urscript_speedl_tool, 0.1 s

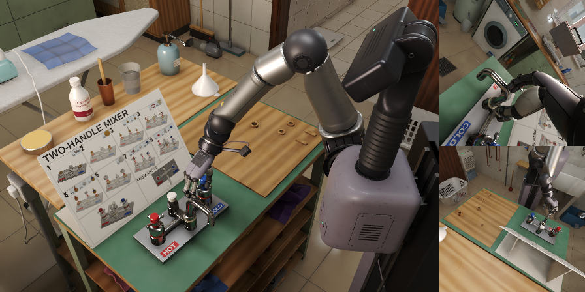R -57 833 747, -1 100 -2, -69 -2 -73, 39, tips 12 13 105, 20 65 104, 5 66 105, -8 34 55. Base. Camera 1000, -1 67 74, 100 1 0

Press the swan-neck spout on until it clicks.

speedl(in_tool([-0.002, -0.002, -0.046, 0.00, 0.00, 0.00]), a=5)
rq_move(128)
set_thumb([0.000, 0.000, 0.000])
set_index([0.000, 0.000, 0.000])
set_middle([0.000, 0.000, 0.000])
set_ring([0.000, 0.000, 0.000])
set_base([0.000, 0.000, 0.00])
